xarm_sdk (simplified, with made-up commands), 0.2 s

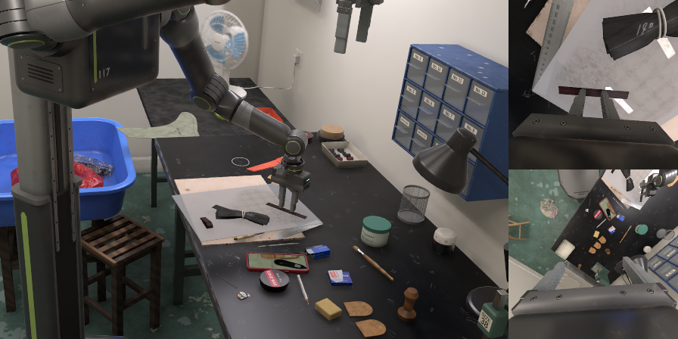R 602 121 657, 0 0 -100, 0 100 0, 110. L 351 518 28, 0 0 -100, -100 6 0, 28. Camera 967 -1003 928, -39 81 -43, 88 47 9
right.set_servo_cartesian([601.8, 121.3, 656.8, -179.8, -0.2, -180.0])
right.set_gripper_position(850)
left.set_servo_cartesian([351.2, 518.2, 27.6, -179.9, -0.2, -93.5])
left.set_gripper_position(219)

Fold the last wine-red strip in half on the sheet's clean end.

right.set_servo_cartesian([601.3, 121.2, 657.1, -179.8, -0.2, -180.0])
left.set_servo_cartesian([350.1, 517.9, 16.5, -179.9, -0.1, -93.5])
